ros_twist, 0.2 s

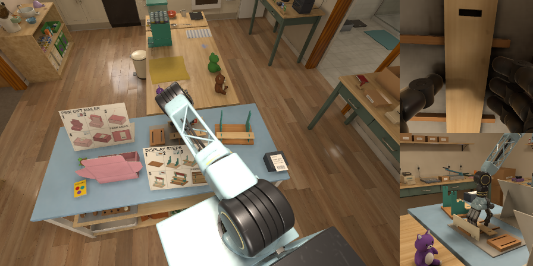R 833 -110 35, 1 -1 -100, 96 -29 1, 62, tips 0 -44 176, 30 42 178, 0 42 178, -30 42 178. Camera 7 172 1215, 53 -26 -80, -43 -90 0

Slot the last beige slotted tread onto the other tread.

twist: {linear: {x: 0.003, y: 0.001, z: -0.005}, angular: {x: 0.00, y: 0.00, z: 0.00}}
gripper: {position: 0.063}
thumb: {thumb_x: 0.000, thumb_y: 0.000, thumb_z: 0.000}
index: {index_x: 0.000, index_y: 0.000, index_z: 0.000}
middle: {middle_x: 0.000, middle_y: 0.000, middle_z: 0.000}
ring: {ring_x: 0.000, ring_y: 0.000, ring_z: 0.000}
